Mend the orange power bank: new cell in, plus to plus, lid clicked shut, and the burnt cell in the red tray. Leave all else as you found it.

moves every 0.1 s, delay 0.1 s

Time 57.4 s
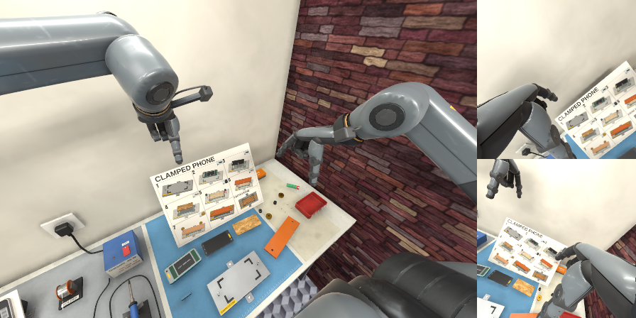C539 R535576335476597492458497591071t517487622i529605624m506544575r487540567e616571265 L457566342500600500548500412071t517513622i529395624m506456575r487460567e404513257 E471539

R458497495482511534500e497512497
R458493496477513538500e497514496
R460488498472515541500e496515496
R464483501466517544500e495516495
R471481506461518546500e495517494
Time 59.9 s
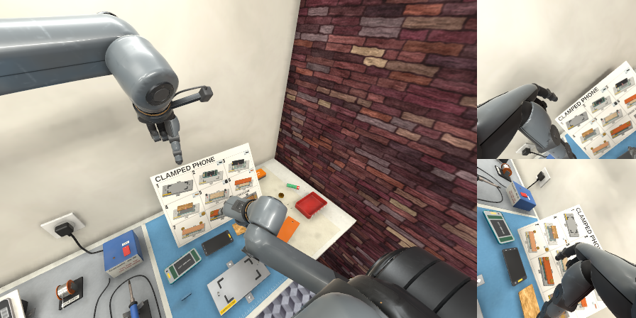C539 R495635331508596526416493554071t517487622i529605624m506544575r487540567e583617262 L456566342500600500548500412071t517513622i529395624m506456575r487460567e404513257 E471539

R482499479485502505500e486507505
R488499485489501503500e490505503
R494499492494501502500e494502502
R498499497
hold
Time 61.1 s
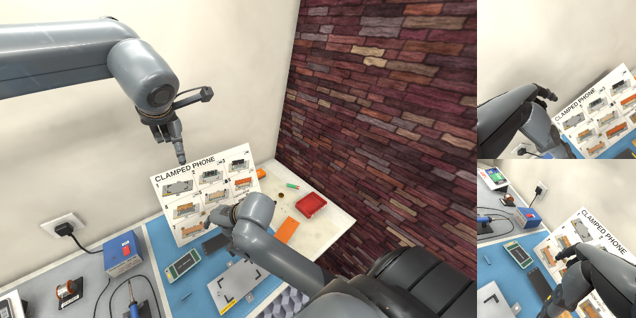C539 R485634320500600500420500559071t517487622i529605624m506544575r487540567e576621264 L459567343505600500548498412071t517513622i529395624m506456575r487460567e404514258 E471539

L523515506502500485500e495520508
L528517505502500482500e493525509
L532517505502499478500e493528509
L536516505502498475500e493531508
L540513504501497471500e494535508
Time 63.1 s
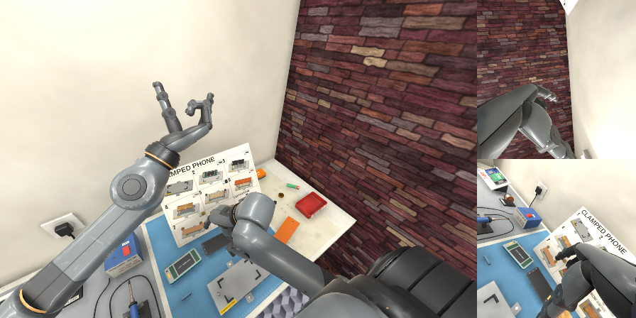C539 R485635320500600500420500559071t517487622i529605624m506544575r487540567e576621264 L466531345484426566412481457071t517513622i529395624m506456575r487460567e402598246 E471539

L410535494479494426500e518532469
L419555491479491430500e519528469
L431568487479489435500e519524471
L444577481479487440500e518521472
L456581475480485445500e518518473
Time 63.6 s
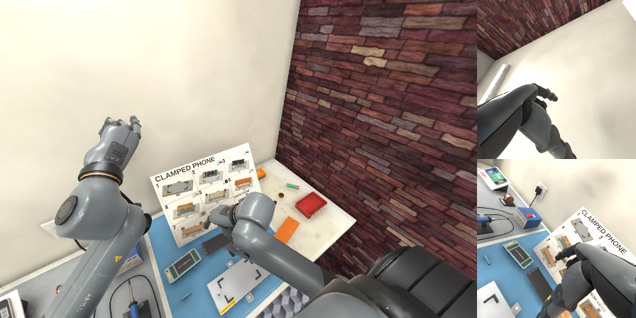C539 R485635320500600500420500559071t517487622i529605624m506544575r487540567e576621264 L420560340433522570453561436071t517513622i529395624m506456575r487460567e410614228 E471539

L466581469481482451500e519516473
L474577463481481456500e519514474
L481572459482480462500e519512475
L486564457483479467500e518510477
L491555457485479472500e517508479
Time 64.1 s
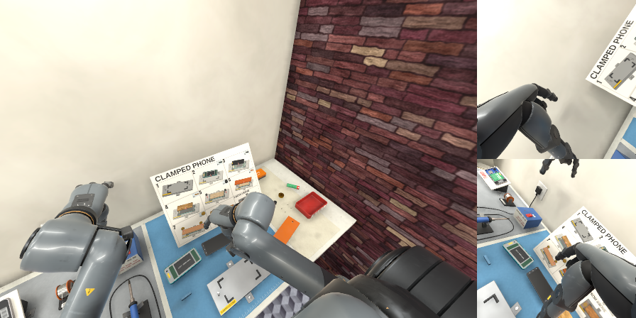C539 R485635320500600500420500559071t517487622i529605624m506544575r487540567e576621264 L405604320464587532528543414071t517513622i529395624m506456575r487460567e420622213 E471539

L495547459486481477500e515506481
L498539464488483481500e513504484
L499530469490486485500e511503488
L500523475491489489500e509502491
L500516482493492492500e506501494
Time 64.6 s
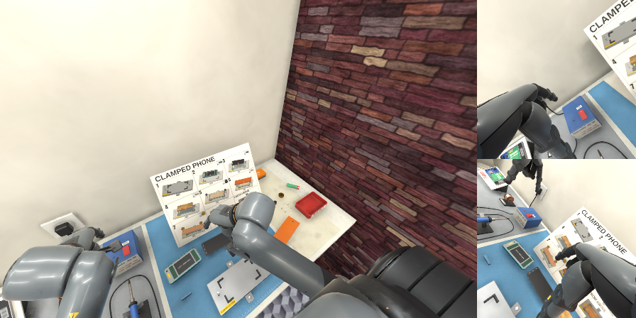C539 R485635320500600500420500559071t517487622i529605624m506544575r487540567e576621264 L404626300494600505564508424071t517513622i529395624m506456575r487460567e428625202 E471539

L501509490496496496500e503500497
L501504495498498498500e501501498
hold
L500499500500500500500
L500499501
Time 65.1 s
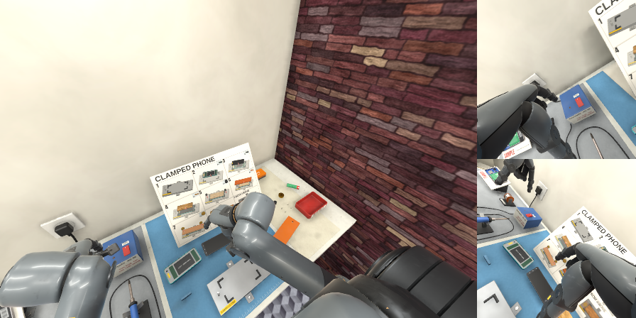C539 R485635320500600500420500559071t517487622i529605624m506544575r487540567e576621264 L404630295500600500569500428071t517513622i529395624m506456575r487460567e429626200 E471539

hold
hold
B498500500
B491500500
B478500500
B465500500
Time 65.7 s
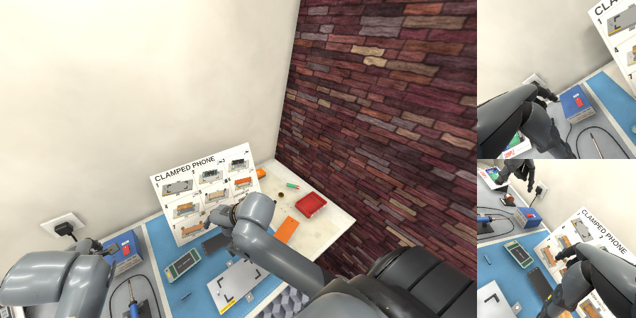C539 R485635319500600500420500559071t517487622i529605624m506544575r487540567e576621263 L405630295500600500569499428071t517513622i529395624m506456575r487460567e430626200 E471539

B455500500
B447500500
B440500500
B437500499
B437500499
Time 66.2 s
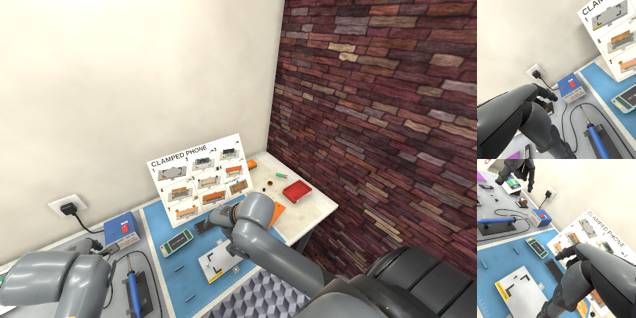C539 R485635320500600500420500559071t517487622i529605624m506544575r487540567e576621264 L404630296500600500569500428071t517513622i529395624m506456575r487460567e429626200 E471539

B439500499
B444500500
B452500500
B462500500
B473500500
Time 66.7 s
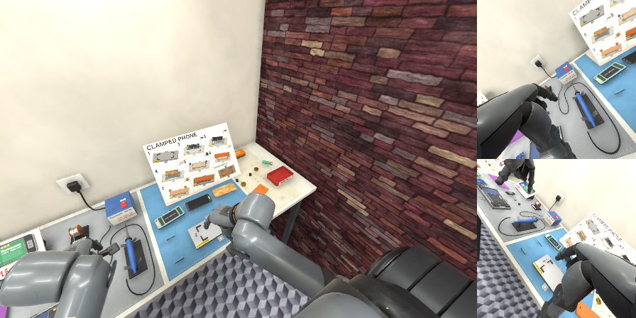C539 R485634320500600501420499559071t517487622i529605624m506544575r487540567e575621265 L404629296500600500569500428071t517513622i529395624m506456575r487460567e429626202 E471539

B486500500
B497500497
B501500490
B501500479
R501500500 B500500467
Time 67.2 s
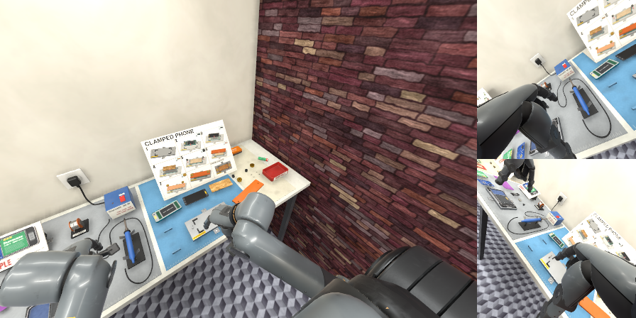C539 R485635320500600500420500559071t517487622i529605624m506544575r487540567e576621264 L404630296500600500569500428071t517513622i529395624m506456575r487460567e429626201 E471539

B500500457
L502499500 B500500448
B500500442
B500500435
R501500501 B500500430
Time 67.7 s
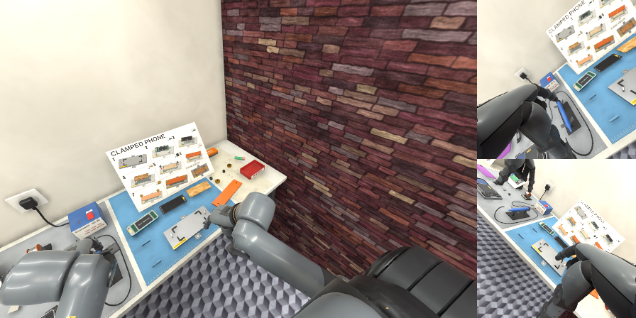C539 R485635320500600500420500559071t517487622i529605624m506544575r487540567e576621264 L404630296500600500569500428071t517513622i529395624m506456575r487460567e429626201 E471539

B500500425
L502499499 B500500421
B500500418
B500500418
B500500420
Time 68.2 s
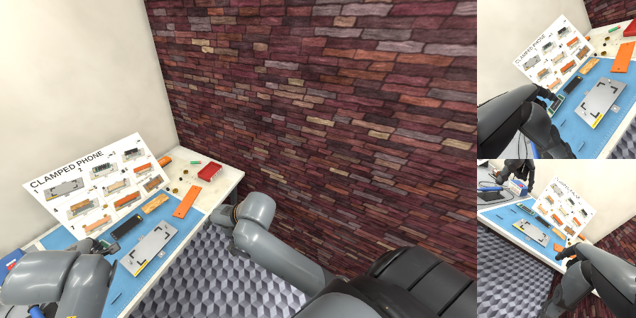C539 R486635320500600500420500559071t517487622i529605624m506544575r487540567e576621264 L405629296500600500569500428071t517513622i529395624m506456575r487460567e429626201 E471539

L500500500 B500500422
R500500499 B500500426
B500500431
B500500438
B500500446
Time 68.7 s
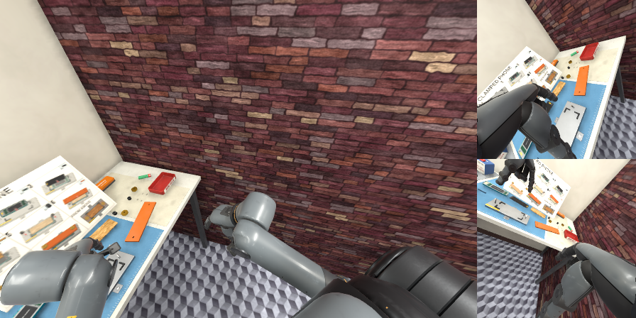C539 R486635320500600500420500559071t517487622i529605624m506544575r487540567e576621264 L405630296500600500569500428071t517513622i529395624m506456575r487460567e429626201 E471539

B500500455
R499500500 L499500499 B500500464
B500500474
B500500484
R499499499 L499500499
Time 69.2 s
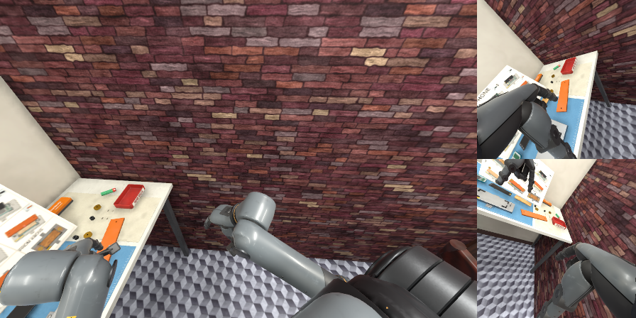C539 R485635320500600500420500559071t517487622i529605624m506544575r487540567e576621264 L404630296500600500569500428071t517513622i529395624m506456575r487460567e429626201 E471539

B506500502
R499500500 B516500507
B528500511
B538500514
B547501517
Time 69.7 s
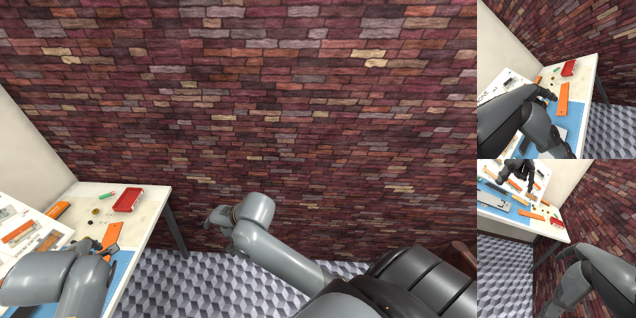C539 R485634320500600501420499559071t517487622i529605624m506544575r487540567e575621266 L404629296500600500569500428071t517513622i529395624m506456575r487460567e429626202 E471539

B554501520
B559501520
L499500499 B564501521
B567501523
B568502524
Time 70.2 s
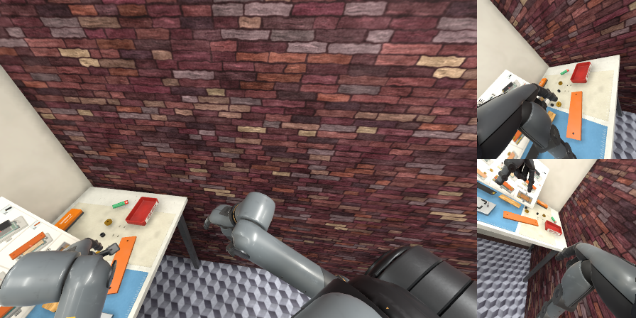C539 R485635320500600500420500559071t517487622i529605624m506544575r487540567e575621265 L404629296500600500569500428071t517513622i529395624m506456575r487460567e429626201 E471539

B566501523
B563501521
B559501519
B552501519
L501499500 B543501515
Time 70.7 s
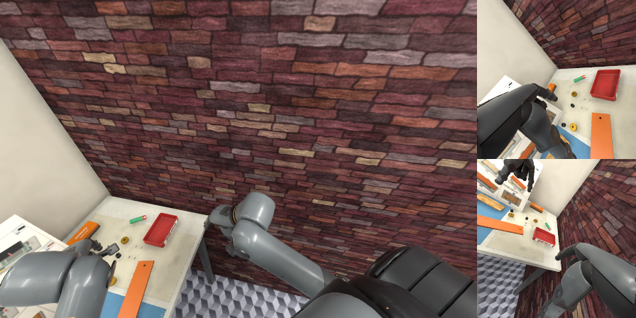C539 R485635320500600500420500559071t517487622i529605624m506544575r487540567e576621264 L404630295500600500569500428071t517513622i529395624m506456575r487460567e429626200 E471539

B534501511
B524500507
B513500503
hold
hold
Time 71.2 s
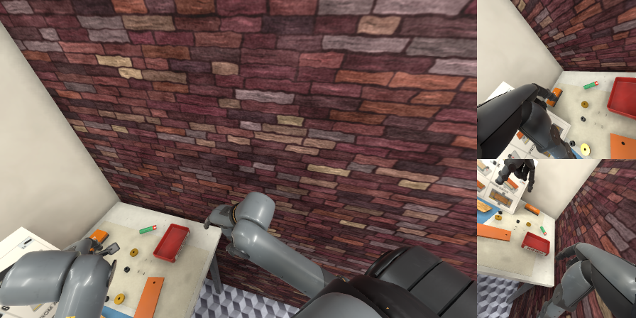C539 R485635319500600500420500559071t517487622i529605624m506544575r487540567e576621263 L405630295500600500569499428071t517513622i529395624m506456575r487460567e430626200 E471539

hold
hold
L499501501
hold
hold
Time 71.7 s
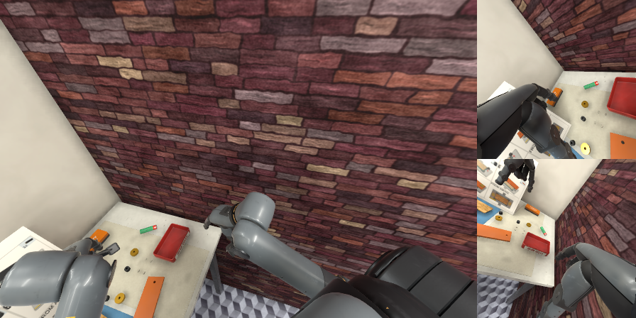C539 R485635320500600500420500559071t517487622i529605624m506544575r487540567e576621264 L404630296500600500569500428071t517513622i529395624m506456575r487460567e429626201 E471539

hold
E507503
E529512
E562526
E594539
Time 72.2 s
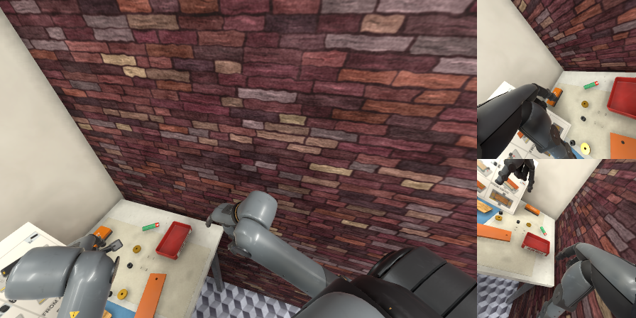C540 R488634320500600500422500562071t517487622i529605624m506544575r487540567e577621262 L407629299500600500566500425071t517513622i529395624m506456575r487460567e428625203 E473540

E615548
E618549
E602542
E569528
hold
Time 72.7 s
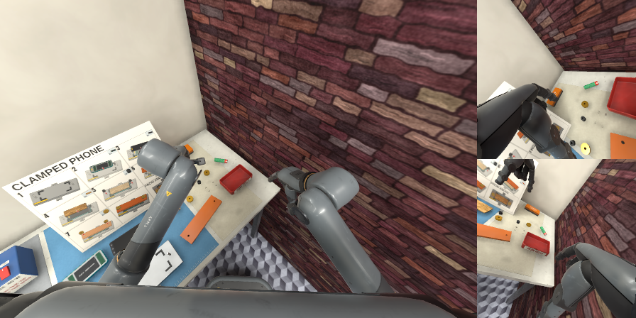C553 R539629315500600500466500594071t517487622i529605624m506544575r487540567e583616218 L458624339500600500517500402071t517513622i529395624m506456575r487460567e426620246 E505553

hold
hold
hold
hold
hold
Rt500501500i500497501 L502505511500496501500t500499500i500503501
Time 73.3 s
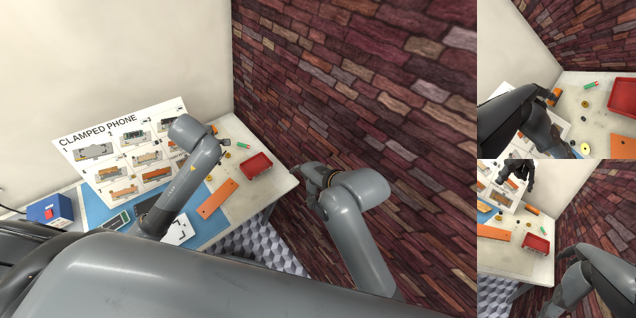C556 R549628310500600500478500598071t517487622i529605624m506544575r487540567e581615208 L472623344500600500504500400071t517513622i529395624m506456575r487460567e429619256 E512556

Rt500506502i499488502 L505510523500491502500t500494502i499512502
Rt500512502i499484502 L508515535500487503500t500488502i499516502
Rt500514501i499487500 L509519543500484503500t500486501i499513500
Rt500511500i500497500 L507521546500482504500t500489500i500503500e518492539
Rt500502499i500499499 L503522547500482504500t500498499i500501499e511487543
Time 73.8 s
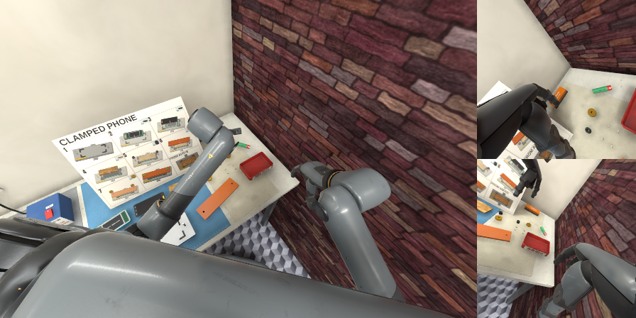C556 R549628310500600500478500598053t517498624i527590625m506544575r487540567e581615208 L475630358497600499522499402052t517502624i527410625m506456575r487460567e436619267 E512556

Rt499500500i500499500 L495523548500482504500t499500500i500501500e511485540
Rt500506501i499491500m500500499r500500499 L489525548500482503500t500494501i499509500m500500499r500500499e515484536
Rt500503500i500499500m500499500r500499500 L484525546500484503500t500497500i500501500m500501500r500501500e515483532
Ri500501500r500499500 L480525543500485503500i500499500m500501500r500500501e513481531
Rr500500501 L477523538501487502500r500500501
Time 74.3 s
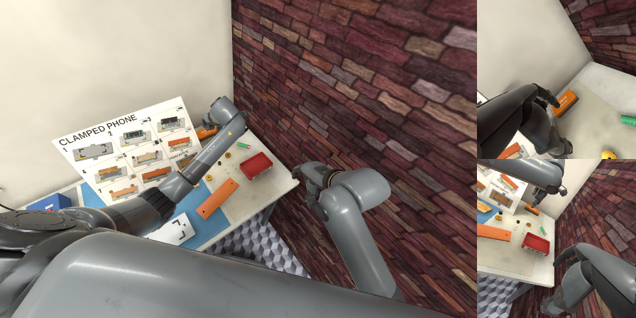C556 R549628310500600500478500598043t517505624i527584625m506544575r487540566e581615208 L472643383491599495552500415043t517495624i527416625m506456574r487460566e444611288 E512556

Rt500499500i500502500 L477520533501489502500t500501500i500498500
Rm500501500 L481515525500492501500m500499500
L487510518500494501500
L493505509
L498501502501499500500
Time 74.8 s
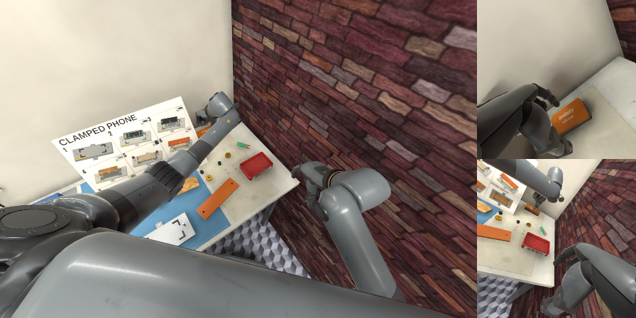C556 R549628310500600500478500598046t517504624i527588625m506544575r487540567e581615208 L463652399488599491567501426046t517496624i527412625m506456575r487460567e450601301 E512556

L499500500
hold
hold
L500500500
hold
hold
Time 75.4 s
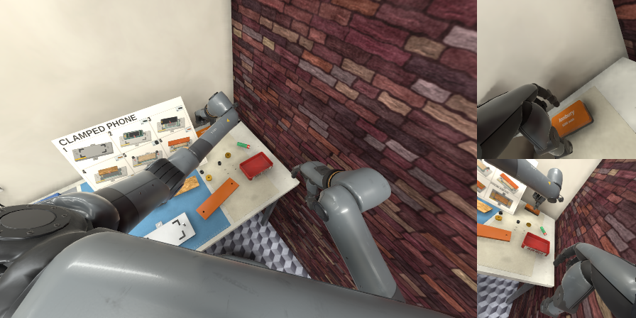C556 R549628310500600500478500598046t517504624i527588625m506544575r487540567e581615208 L462653400489599492567502426046t517496624i527412625m506456575r487460567e450600301 E512556

L495508503
L491516507t501487500i499514500m500500499r500500498
L490518508t500499500i500502500m500501500r500500499
L493515506500501500500t500491500i499510500
L496513502t499504500i500495500m500500501r500500501
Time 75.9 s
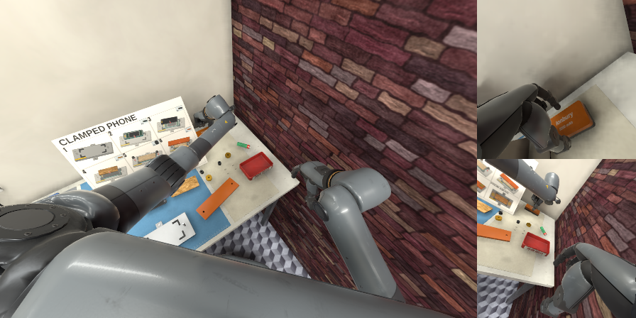C556 R549628310500600500478500598046t517504624i527588625m506544575r487540567e581615208 L459659402488599492567502426037t517490624i527418625m506456575r487460566e451599303 E512556

L499511500
L500511500
L500511500
hold
L500502500
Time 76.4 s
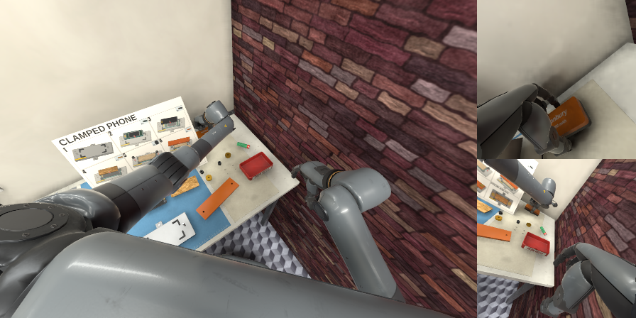C556 R549628310500600500478500598046t517504624i527588625m506544575r487540567e581615208 L458665403488599492567502426041t516493624i527415625m506456575r487460567e453597304 E512556

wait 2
Li500502500
Lt501497500i500504500
hold
Lt500498500i499504500
Lt500498500i500504500
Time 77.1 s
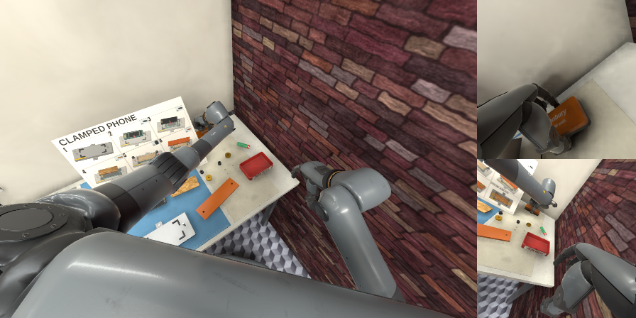C556 R549628310500600500478500598046t517504624i527588625m506544575r487540567e581615208 L458665403488599492567502425037t517491624i527418625m506456575r487460567e453597304 E512556

Li500505500
Lt500498500i500505500
Lt500497500i500506500
Li500506500
Lt500496500i499506499m500500499
Lt501484498i499517496m500500497r500500497
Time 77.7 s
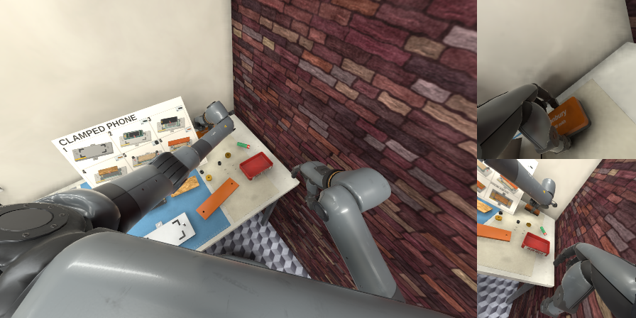C556 R549628310500600500478500598046t517504624i527588625m506544575r487540567e581615208 L458665403488599492567502425033t517490624i526425625m506456575r487460567e453597304 E512556

Lt502472495i498527491
Lt503468493i498529490m500500497r500500497
Lt504466492i497531489m500500497r500500497
Lm500500497r500500497
Lt506467493m500500497r500500497
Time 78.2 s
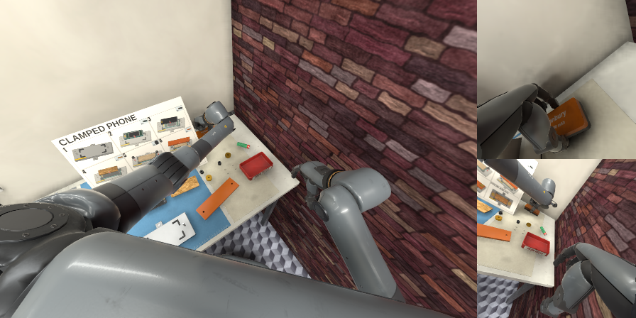C556 R549628310500600500478500598046t517504624i527588625m506544575r487540567e581615208 L458665403488599492567502425029t514487623i526427625m506456571r487460563e453597304 E512556

Lt507468493i497532489m500500497r500500497
L501498499
L505489496t508467493m500500497r500499497
L510481491
L518478481m500500497
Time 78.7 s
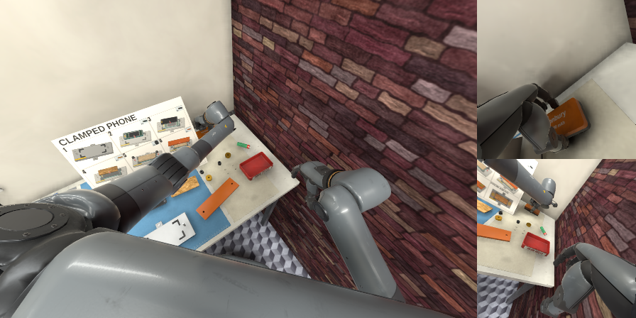C556 R549628310500600500478500598046t517504624i527588625m506544575r487540567e581615208 L459664402489599492567502426030t514487624i526427625m506456567r487459559e452598303 E512556

L525480470r500499499e488517482
L529482463e487517480
L529485459m500499499r500499499e488514482
L529488456e492514480
L527491455e497515478
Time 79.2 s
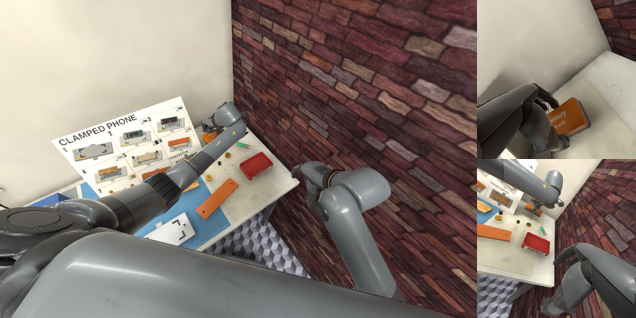C556 R549628310500600500478500598046t517504624i527588625m506544575r487540567e581615208 L472653386489599493567502426030t515488624i526427625m506456564r487458557e447607293 E512556

L524494453499501501500e500516475
L522497451e499515472
L519500450
L518501450499501500500
L518502449
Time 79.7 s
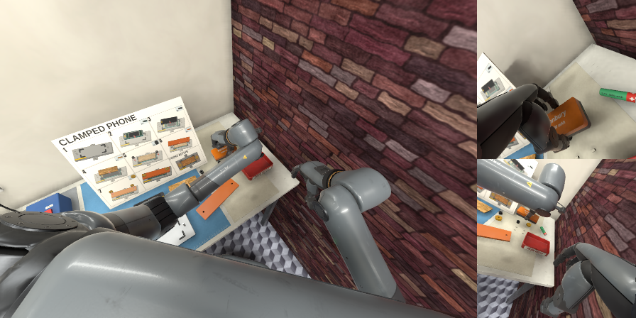C556 R549628310500600500478500598046t517504624i527588625m506544575r487540567e581615208 L484651360488599493566503425030t515488624i526427625m506455564r486458557e445615279 E512556

L518502450
L518503449500501500500
L517504449e499506473
L518508450e503505471
L517512452e506504469
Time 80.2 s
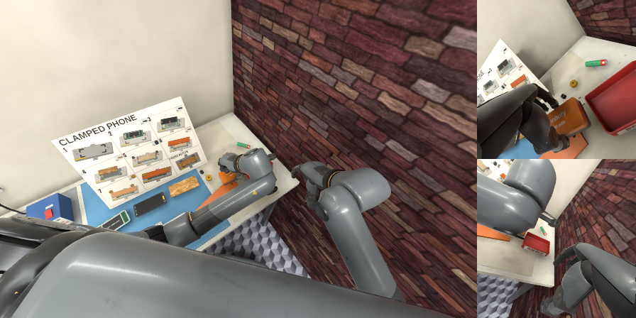C556 R549628310500600500478500598046t517504624i527588625m506544575r487540567e581615208 L493652333488599493565503424030t515488624i526427625m506455564r486458557e445620263 E512556

L516515457
L514515463
L511513473t507467492
L507510481
L503505490
